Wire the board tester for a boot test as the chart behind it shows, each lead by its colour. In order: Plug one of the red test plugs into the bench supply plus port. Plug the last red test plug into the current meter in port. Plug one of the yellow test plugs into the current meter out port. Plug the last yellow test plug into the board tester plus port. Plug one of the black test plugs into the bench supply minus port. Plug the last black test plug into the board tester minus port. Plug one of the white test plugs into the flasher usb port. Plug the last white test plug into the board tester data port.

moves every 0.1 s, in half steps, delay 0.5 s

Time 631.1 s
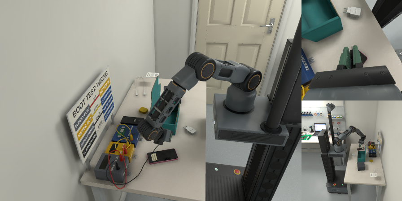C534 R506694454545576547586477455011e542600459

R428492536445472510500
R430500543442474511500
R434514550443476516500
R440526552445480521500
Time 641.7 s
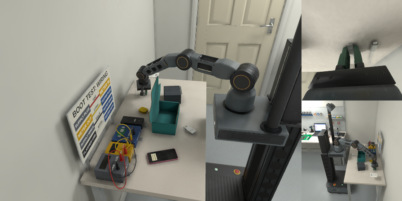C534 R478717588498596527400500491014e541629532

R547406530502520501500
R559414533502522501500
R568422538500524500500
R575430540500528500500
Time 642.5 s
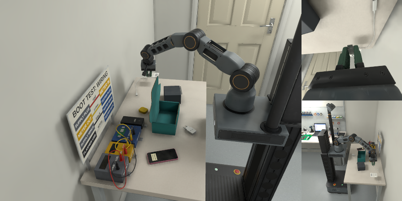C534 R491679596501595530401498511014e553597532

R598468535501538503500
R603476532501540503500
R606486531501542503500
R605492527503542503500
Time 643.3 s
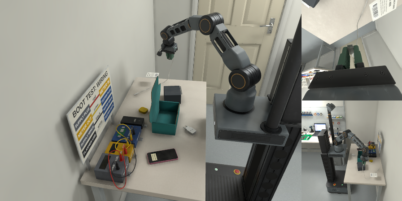C534 R529660611513595528417495556014e570582534

R520508502500508500500
hold
hold
hold
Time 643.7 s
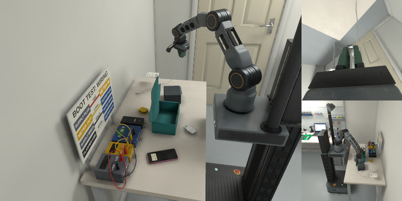C534 R550661617518595524438492578014e579579536

hold
R497522495497500497500
R494548492493500496500
R486576485490506497500
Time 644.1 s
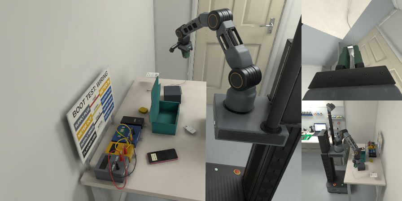C534 R554662617519595523443491581014e580579537

R477592478492516500500
R470598474496522501500
R467598471497526501500
R469596471497528501500
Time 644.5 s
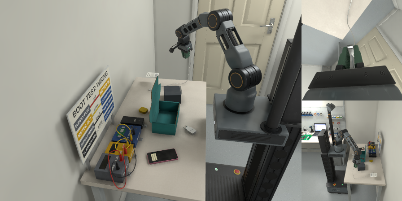C534 R554665616520596522442494581014e579581538

R472596476499530502500
R478588483500524500500
R487574489500518500500
R493556496500510500500
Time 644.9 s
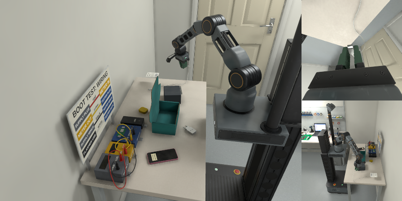C534 R548685611523596514453498588014e572591544

R499542497498504499500
R501530498
R500524500
R500520500
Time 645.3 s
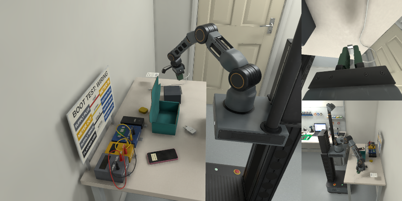C534 R543705607525597508471499596014e566603548

R499514502
R500510500
R500506500500500500510
R500502500500500500505
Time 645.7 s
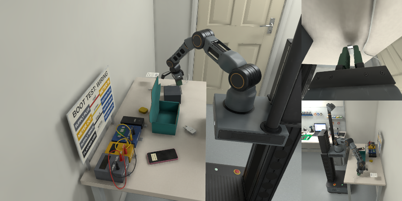C534 R543713606525597506475500597014e565608550

R500500500
hold
hold
hold
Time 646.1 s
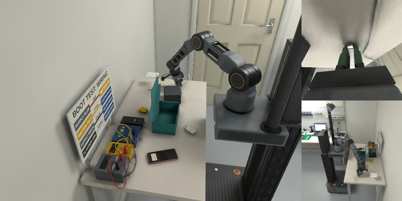C534 R543717606525597507474500597014e564611551

hold
hold
R500502500497500510500
R500502500496500520500
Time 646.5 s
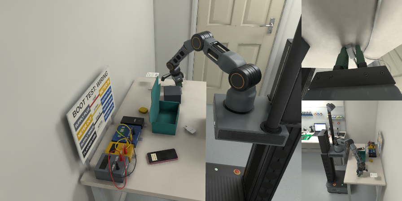C534 R543717606525597507474500597019e564611551

R500502500493500529500
R498502499489500534500
R498502499489500536500
R498500499491500535500
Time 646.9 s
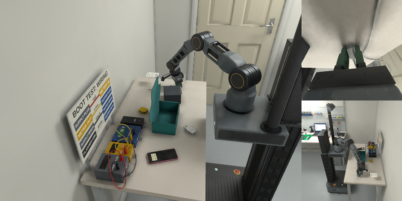C534 R542717606524597506474500597019e565610551

R498498499492500533500
R498496499492500531500
R498496499492500531500
R497496501492500533500
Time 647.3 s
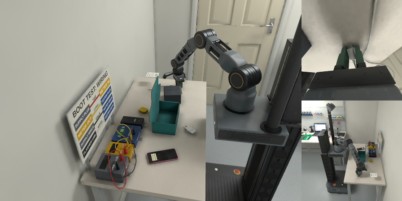C534 R542718606506600501475500597019e569608552

R497494501491500535500
R498494499491500537500
R501494498490500539500
R500494500489500543500
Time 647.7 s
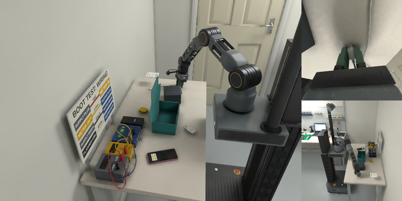C534 R542717606481598495475500597019e575606555

R499492502490500545500
R501492503490500545500
R501492503489498543500
R502494501489498541500
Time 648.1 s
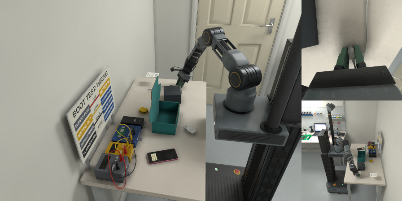C534 R542716606454588488475500597019e583609559

R502496501491500537500
R504496501492500531500
R502498501495500523500
R502500501495500517500
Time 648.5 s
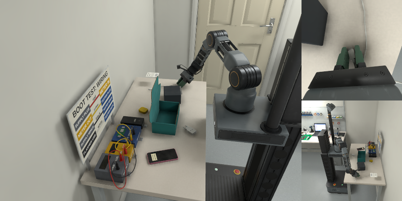C534 R542715606429568482475500597019e590616563

hold
hold
hold
hold
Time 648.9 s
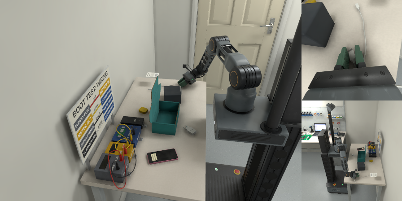C534 R543714606414546477474500597019e594625565

hold
R503500499503500490500
R504500499506500481500
R506500502505500477500
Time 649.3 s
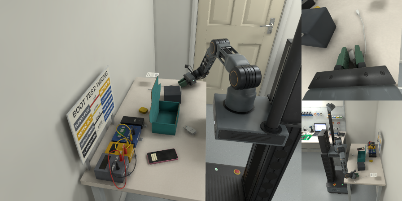C534 R543714606412541477474500597019e594627566

R508500502505500478500
R504500501504500487500
hold
R500500500
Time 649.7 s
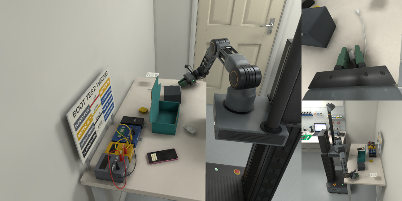C534 R543714606414545477474500597019e594623565

R500500500500500500480
hold
R500500500
hold
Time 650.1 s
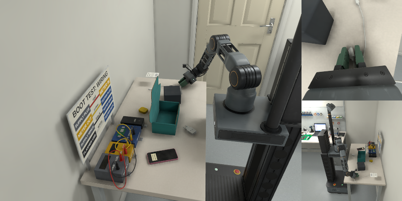C534 R544714607420556479474500597019e593619564

hold
hold
hold
hold
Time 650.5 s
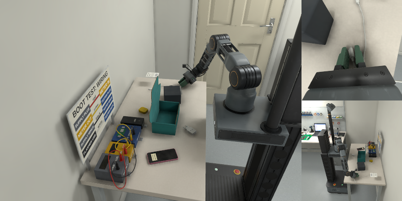C534 R544714607420556479474500597015e593619564

R500500500500500500523
hold
hold
hold
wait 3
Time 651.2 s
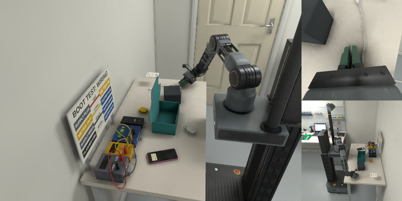C534 R544714607420556479474500597007e593619564

hold
R500492500
R500478500
R500468500
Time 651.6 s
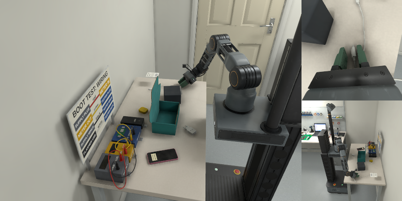C534 R544714607420556479474500597030e593619564

R500464500
R500472500
hold
hold
hold
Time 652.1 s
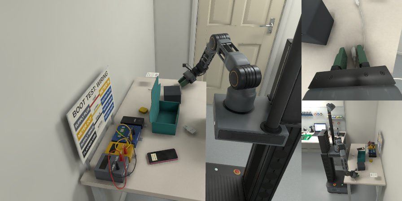C534 R544711607420556479474500597030e593616564

R495514503499496502495
R491528503499494502500
R493532502
R497526501500498500500
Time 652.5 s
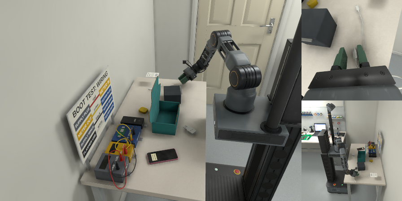C534 R544706607420556479474500597030e593613563

R500518500
R500512500
R500506500
hold
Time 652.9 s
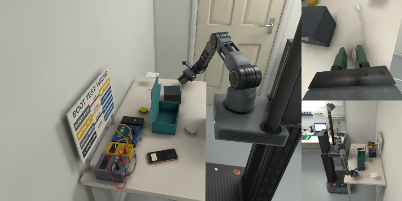C534 R543710607420556476472500596027e592619564

hold
R500500500500500500475
hold
hold
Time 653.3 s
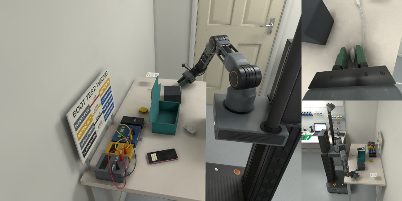C534 R543714607420556476471500596025e592621565

hold
hold
hold
hold
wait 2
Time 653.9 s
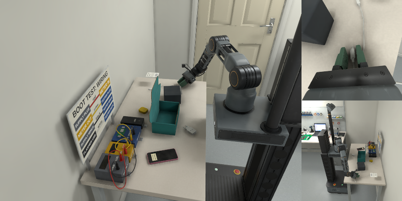C534 R543714607420556476471500596018e592621565

hold
R503492497505498504500
R509482492512496508500
R517478485521492513500
